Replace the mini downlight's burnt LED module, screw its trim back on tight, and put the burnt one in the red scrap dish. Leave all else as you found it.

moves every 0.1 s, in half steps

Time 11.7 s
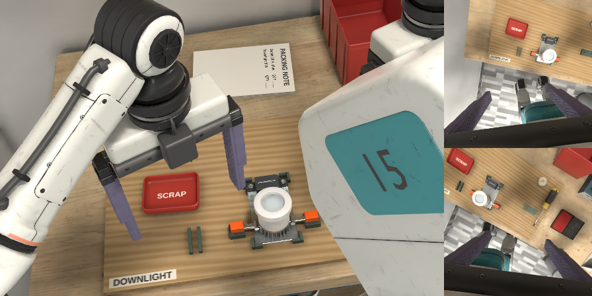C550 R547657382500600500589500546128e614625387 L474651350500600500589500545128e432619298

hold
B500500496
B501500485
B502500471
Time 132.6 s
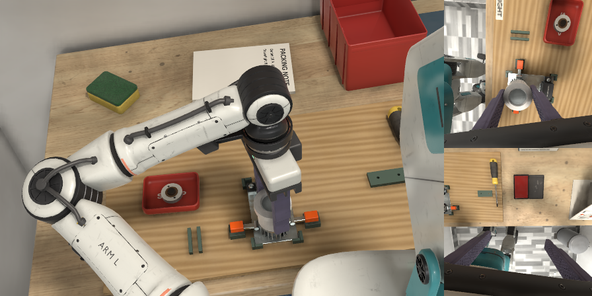C550 R593657372500600500600500495128e653625344 L500706382500600500469500595068e430660364

hold
hold
hold
L500488500
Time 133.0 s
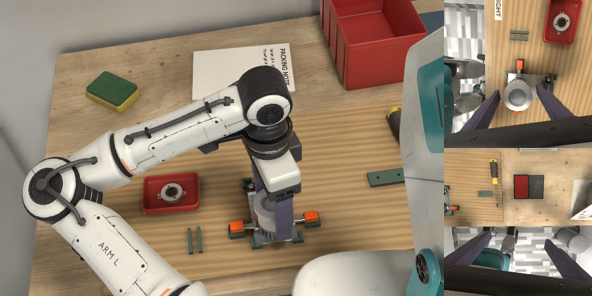C550 R593657372500600500600500495128e653625344 L500706382500600500470500595085e430660364

L500466500
L502444500
L500428500
L500420500
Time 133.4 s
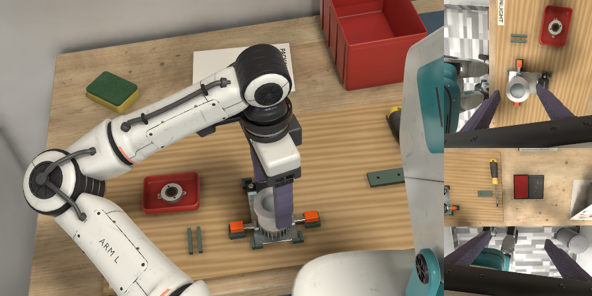C550 R593657372500600500600500495128e653625344 L500695382501600500470500595085e432656365

L500420500
L500434498e516458499
L502452498e511458493
L502470498e507472495
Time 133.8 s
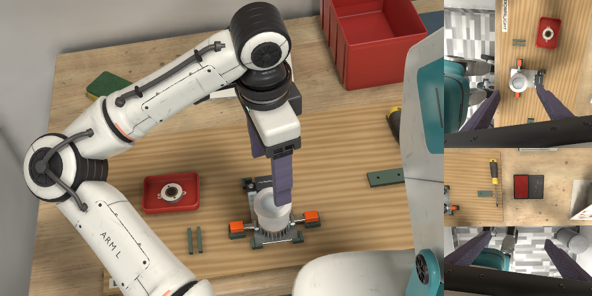C550 R593657372500600500600500495128e653625344 L500681382500600500470500595085e435647365

hold
L500500500500498500500
L500502500
hold
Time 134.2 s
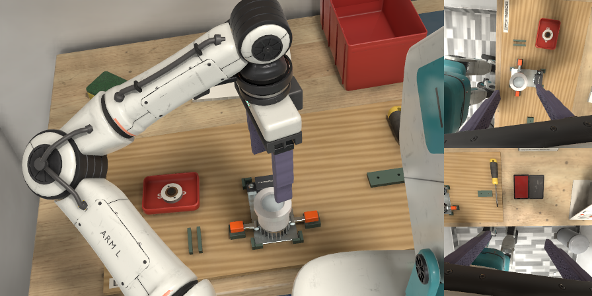C550 R593657372500600500600500495128e653625344 L500679381500600500469500595085e435646365

hold
hold
hold
hold
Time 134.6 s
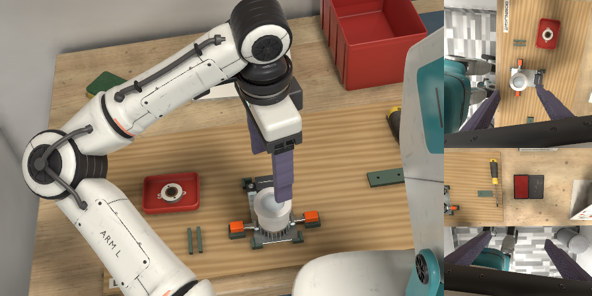C550 R593657372500600500600500495128e653625344 L500679381500600500469500595085e435646365

hold
hold
hold
hold
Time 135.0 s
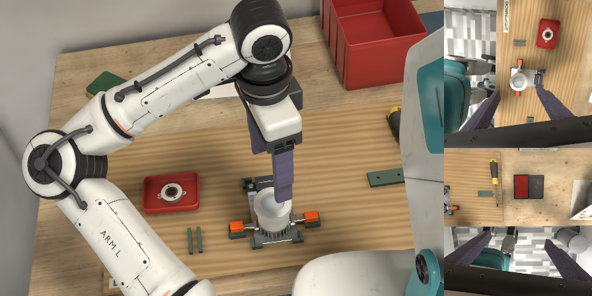C550 R593657372500600500600500495128e653625344 L500679381500600500469500595085e435646365

done
